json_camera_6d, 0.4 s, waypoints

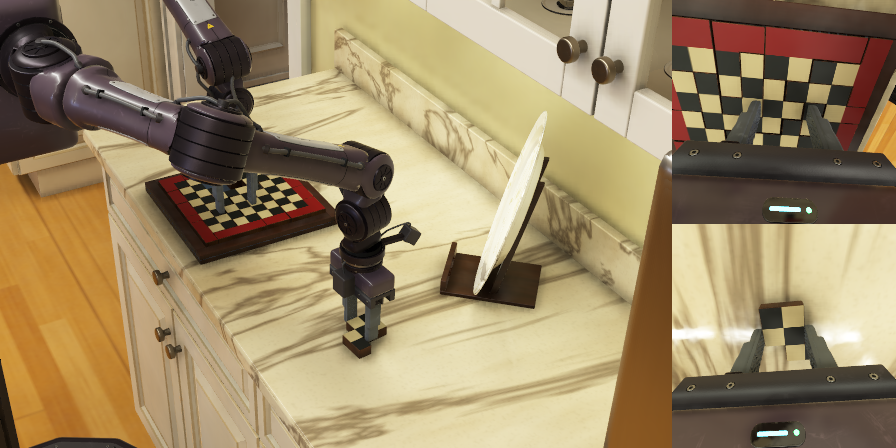R 40 158 1695, 0 83 56, 56 46 -68, 46. L -185 -42 1963, 0 83 55, -88 26 -40, 53. Base. Camera 1096, 0 -83 -55
{"right": {"position": [0.040, 0.158, 1.695], "rotation": [0.825, -0.312, 0.471, 0.565, 0.460, -0.685], "gripper": 0.046}, "left": {"position": [-0.185, -0.042, 1.963], "rotation": [0.479, 0.488, -0.730, -0.878, 0.263, -0.400], "gripper": 0.053}, "base": [0.000, 0.000, 0.000]}

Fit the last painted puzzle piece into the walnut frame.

{"right": {"position": [0.039, 0.136, 1.682], "rotation": [0.820, -0.315, 0.478, 0.572, 0.458, -0.680], "gripper": 0.036}, "left": {"position": [-0.183, -0.064, 1.953], "rotation": [0.479, 0.488, -0.730, -0.878, 0.264, -0.399], "gripper": 0.053}, "base": [0.000, 0.000, 0.000]}
